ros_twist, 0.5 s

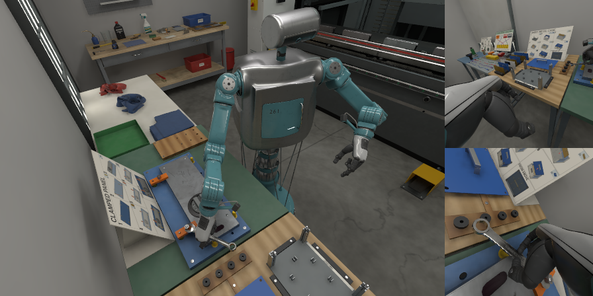R 530 -432 35, -21 11 -97, 70 -68 -23, 5, tips 17 32 106, 18 59 108, 7 45 63. L 441 114 173, -10 -49 -87, -98 19 1, 37, tips 15 -11 124, 15 -82 126, 6 -44 74. Base. Camera 962 -417 828, -75 11 -65, 20 98 -7

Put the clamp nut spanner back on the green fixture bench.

right_twist: {linear: {x: -0.002, y: 0.023, z: 0.000}, angular: {x: 0.00, y: 0.00, z: 0.15}}
right_gripper: {position: 0.000}
right_thumb: {thumb_x: 0.000, thumb_y: 0.000, thumb_z: 0.000}
right_index: {index_x: 0.000, index_y: 0.000, index_z: 0.000}
right_middle: {middle_x: 0.000, middle_y: 0.000, middle_z: 0.000}
left_twist: {linear: {x: 0.000, y: 0.000, z: 0.000}, angular: {x: 0.00, y: 0.00, z: 0.00}}
left_gripper: {position: 0.037}
left_thumb: {thumb_x: 0.000, thumb_y: 0.000, thumb_z: 0.000}
left_index: {index_x: 0.000, index_y: 0.000, index_z: 0.000}
left_middle: {middle_x: 0.000, middle_y: 0.000, middle_z: 0.000}
cmd_vel: {linear: {x: 0.000, y: 0.000}, angular: {z: 0.000}}
